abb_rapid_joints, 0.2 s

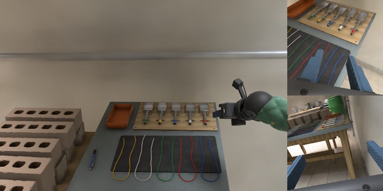R joints -26 13 -11 121 87 -41 100, 473 -51 931, 56 83 -7, 83 -56 -3, 110. L joints -41 38 33 117 73 -34 137, 496 647 990, 85 -15 -50, -28 -94 -21, 42. Torso joints 901. Camera -308 1452 1544, 79 -48 -39, -54 -84 -5
T_ROB_R: MoveAbsJ [-25.7,13.0,-10.8,120.6,87.4,-40.8,100.5], vmax, fine, tool0;
T_ROB_R: g_MoveTo 110.0;
T_ROB_L: MoveAbsJ [-40.6,38.1,33.2,116.6,73.2,-34.4,137.0], vmax, fine, tool0;
T_ROB_L: g_MoveTo 42.4;
Set_torso [900.9];

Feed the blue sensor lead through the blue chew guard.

T_ROB_R: MoveAbsJ [-25.6,13.0,-10.8,120.6,87.4,-40.8,100.5], vmax, fine, tool0;
T_ROB_L: MoveAbsJ [-36.2,45.7,28.0,113.8,71.4,-41.5,141.1], vmax, fine, tool0;
